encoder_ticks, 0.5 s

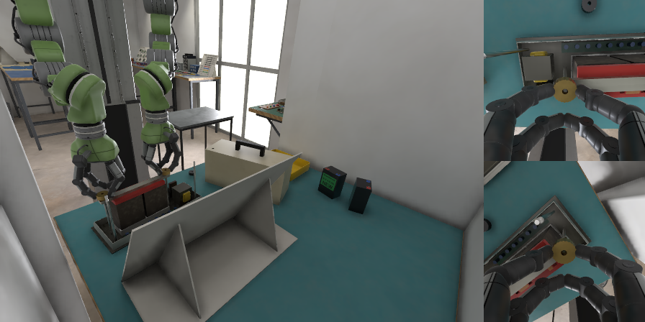R joints 4 -15 54 62 135 127 -104, 479 -222 139, 0 0 -100, -57 -82 0, 20, tips 18 -18 146, 18 18 146, -18 5 141, -18 -5 141. L joints -33 -4 63 33 142 114 -94, 465 -53 140, 0 1 -100, 0 -100 -1, 20, tips 18 18 146, 18 -18 146, -18 -5 141, -18 5 141. Torso joints 830. Base. Camera 1060 -357 494, -59 67 -45, 72 69 7
2088,1880,2666,2750,3587,3488,870,20,18,-18,146,18,18,146,-18,5,141,-18,-5,141,1670,2005,2766,2428,3668,3341,974,20,18,18,146,18,-18,146,-18,-5,141,-18,5,141,830,0,0,2048

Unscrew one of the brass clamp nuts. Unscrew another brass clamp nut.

2115,1846,2758,2663,3610,3447,198,5,18,9,133,18,-19,125,-18,-18,127,-18,18,128,1660,2076,2652,2498,3651,3376,1632,5,19,-8,133,18,19,126,-18,17,128,-18,-17,128,830,0,0,2048
